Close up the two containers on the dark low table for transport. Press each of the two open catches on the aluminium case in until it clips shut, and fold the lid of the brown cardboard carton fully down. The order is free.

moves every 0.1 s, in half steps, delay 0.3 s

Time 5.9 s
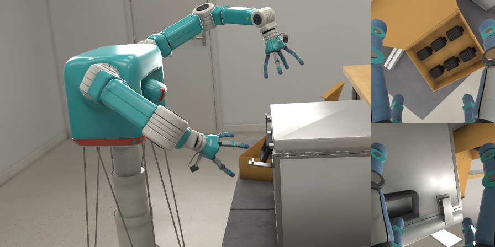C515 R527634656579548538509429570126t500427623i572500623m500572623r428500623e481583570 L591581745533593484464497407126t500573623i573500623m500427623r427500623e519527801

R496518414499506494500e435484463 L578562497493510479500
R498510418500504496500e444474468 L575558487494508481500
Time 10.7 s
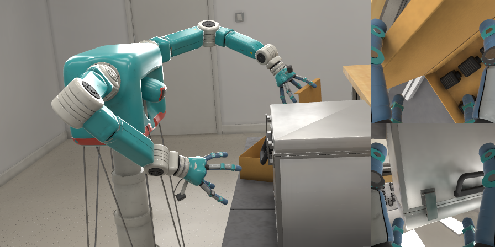C515 R518630598586541531509429570126t500427623i572500623m500572623r428500623e432558548 L600609754555578470452500412126t500573623i573500623m500427623r427500623e516542814

L418546542
L426556539i502500499
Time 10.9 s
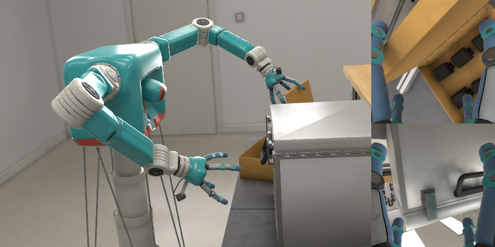C515 R518630598586541531509429570126t500427623i572500623m500572623r428500623e432558548 L591612759555578470452500412126t500573623i571500624m500427623r427500623e509542820

L434566534
L441576531
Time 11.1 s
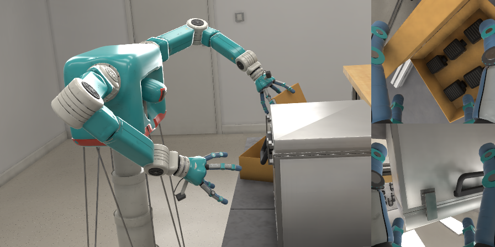C515 R518630598586541531509429570126t500427623i572500623m500572623r428500623e432558548 L584615763556577470452500412126t500573623i571500624m500427623r427500623e506543823

L449582526
L458584523500500498500
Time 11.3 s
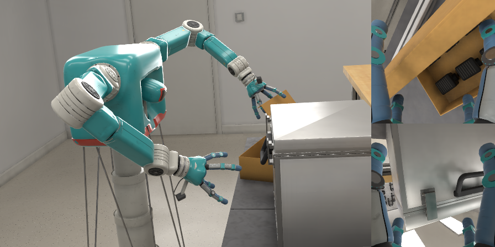C515 R518630598586541531509429570126t500427623i572500623m500572623r428500623e432558548 L576621767556577469452500412126t500573623i572500624m500427623r427500623e501545827

L466582516
Re502500500 L472578515500500500500e487566510
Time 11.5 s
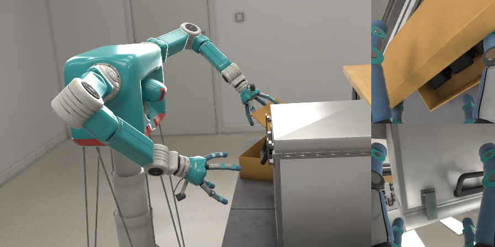C515 R518630598586541531509429570126t500427623i572500623m500572623r428500623e432558548 L570629770556577469452500412126t500573623i572500623m500427623r427500623e498548830

L475572513500500502500e485566508
L472560515503500506500e483548508
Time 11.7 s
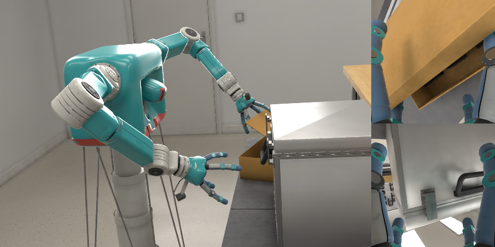C515 R518630598586541531509429570126t500427623i572500623m500572623r428500623e432558548 L565639773556577469452500412126t500573623i572500623m500427623r427500623e496554832

L468546518505500507500e485532506
L466538518507500511500e490518503
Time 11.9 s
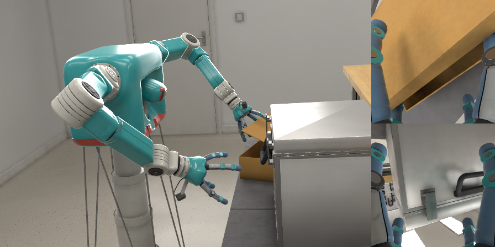C515 R518630598586541531509429570126t500427623i572500623m500572623r428500623e432558548 L563647774556577469452500412126t500573623i572500623m500427623r427500623e495560833

L466538516508500515500
L475536513508500515500
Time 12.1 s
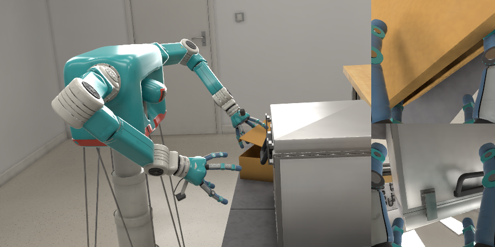C515 R518630599586541531509429570126t500427623i572500623m500572623r428500623e432558548 L560655776555578470452500412126t500573623i572500623m500427623r427500623e493566833

L483534508508500513500
L491528505505500511500
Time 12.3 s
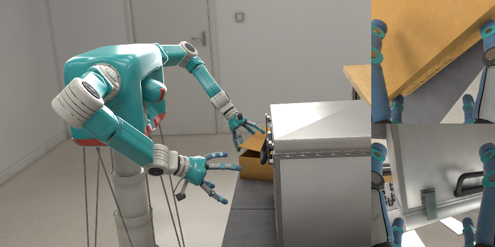C515 R518630598586541531509429570126t500427623i572500623m500572623r428500623e432558548 L555660779551582472452500412126t500573623i572500623m500427623r427500623e492568834

L496520502505500509500
L498510500
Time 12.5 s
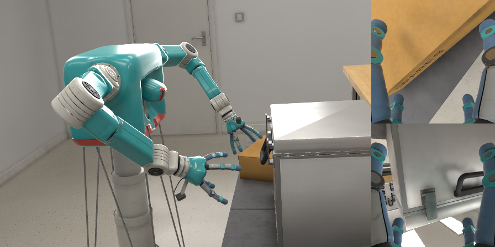C515 R518630598586541531509429570126t500427623i572500623m500572623r428500623e432558548 L553665780546585475452500412126t500573623i572500623m500427623r427500623e494569833

hold
hold
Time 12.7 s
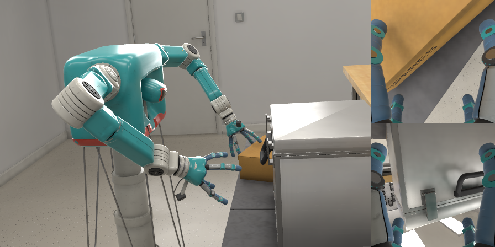C515 R518630598586541531509429570126t500427623i572500623m500572623r428500623e432558548 L552667780543587476452500412126t500573623i572500623m500427623r427500623e495570832

Li499500501
hold
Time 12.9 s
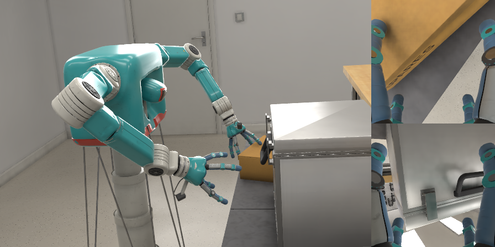C515 R518630598586541531509429570126t500427623i572500623m500572623r428500623e432558548 L552669780542588477452500412126t500573623i573500622m500427623r427500623e496570832

hold
L500500500i498500501
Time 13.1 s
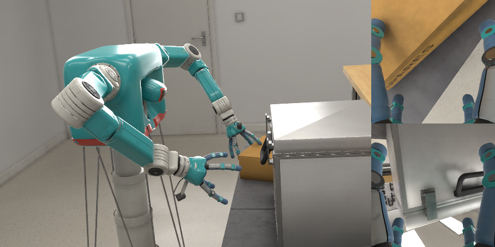C515 R518630598586541531509429570126t500427623i572500623m500572623r428500623e432558548 L552669780542588477452500412126t500573623i574500623m500427623r427500623e496570832

L500502500
hold
Li497500501
L500500500
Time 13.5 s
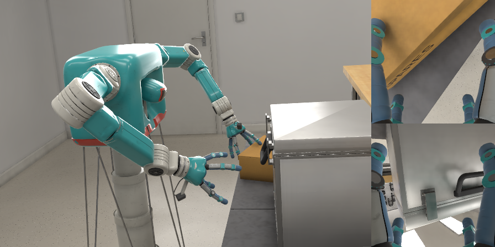C515 R518630598586541531509429570126t500427623i572500623m500572623r428500623e432558548 L552669780542588477452500412126t500573623i574500623m500427623r427500623e496571832

hold
R500498500 L498492500i496500502
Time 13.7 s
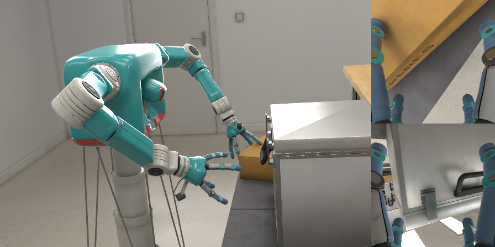C515 R518630598586541531509429570126t500427623i572500623m500572623r428500623e432558548 L552669780542588477452500412126t500573623i574500623m500427623r427500623e496571832

L496478502
L495456505
L491428505i501500500
L487408506i502500499
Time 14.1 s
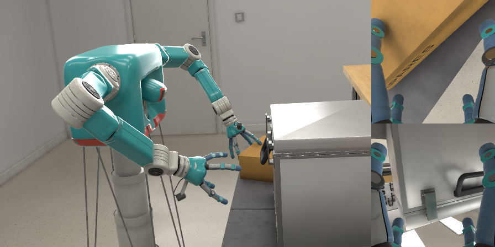C515 R518630598586541531509429570126t500427623i572500623m500572623r428500623e432558548 L552668780542588477452500412126t500573623i572500623m500427623r427500623e495569832

L485400508
L485400508
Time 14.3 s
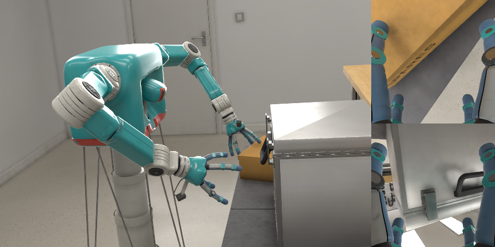C515 R518630598586541531509429570126t500427623i572500623m500572623r428500623e432558548 L551665781542588477452500412126t500573623i571500624m500427623r427500623e495567833

L487404508
L489420505
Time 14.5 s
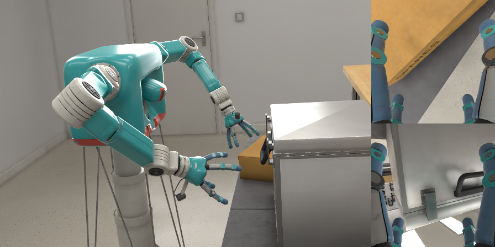C515 R518630598586541531509429570126t500427623i572500623m500572623r428500623e432558548 L549652782542588478452500412126t500573623i572500624m500427623r427500623e490556835

L492444503
L496468502
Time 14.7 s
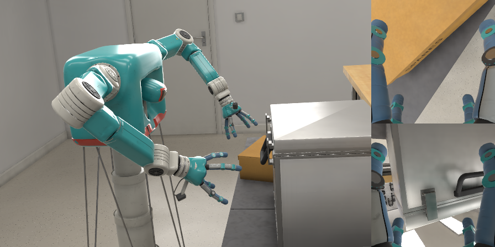C515 R518630598586541531509429570126t500427623i572500623m500572623r428500623e432558548 L548642783542588478452500412126t500573623i572500623m500427623r427500623e485549837

L498486500
hold
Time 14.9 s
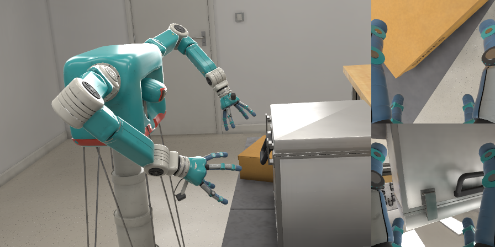C515 R518630598586541531509429570126t500427623i572500623m500572623r428500623e432558548 L547634783542588477452500412126t500573623i573500623m500427623r427500623e482545837

hold
hold
